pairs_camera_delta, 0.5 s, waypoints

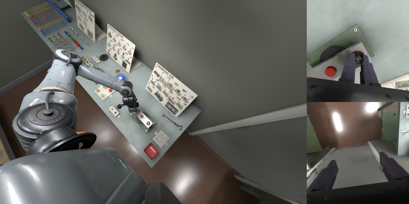R 495 370 199, 0 36 93, -71 -66 26, 94. L -153 59 843, 0 36 93, -7 -93 36, 16. Base. Head 45 69. Camera 930, 0 -36 -93

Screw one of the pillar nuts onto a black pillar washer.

R: position x=+0 y=+0 z=+0 | L: position x=+0 y=+0 z=+0 rotation rx=-0.2 ry=+23.1 rz=+60.8 grip=-3 | base forward=+0 left=+0 turn_left=+0.0 | head pan=-0.1 tilt=+0.0
